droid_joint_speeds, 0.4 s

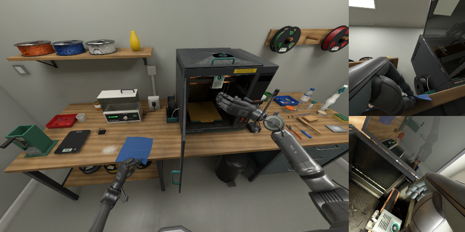R joints 13 46 111 -90 28 54, 701 -372 390, 100 1 7, -1 100 0, 93, tips 18 0 148, 25 111 149, 5 111 149, -14 111 145, -33 112 128. L joints 1 8 63 149 -60 -131, 577 192 14, 74 -62 -24, -30 2 -95, 0, tips 19 -39 148, 22 -56 148, 8 -54 75, -12 -51 66, -26 -50 60. Torso joints 791. Camera 139 -9 769, 75 -7 -65, -9 -100 0

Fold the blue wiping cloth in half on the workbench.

[0.00, 0.00, 0.00, 0.00, 0.00, 0.00, 0.19, 0.000, 0.000, 0.000, 0.000, 0.000, 0.000, 0.000, 0.000, 0.000, 0.000, 0.000, 0.000, 0.000, 0.000, 0.000, -0.16, -0.02, 0.63, -1.00, 0.79, 1.20, 1.00, 0.002, -0.014, -0.005, 0.002, 0.010, -0.007, 0.000, 0.000, 0.000, 0.000, 0.000, 0.000, 0.000, 0.000, 0.000, 0.000]
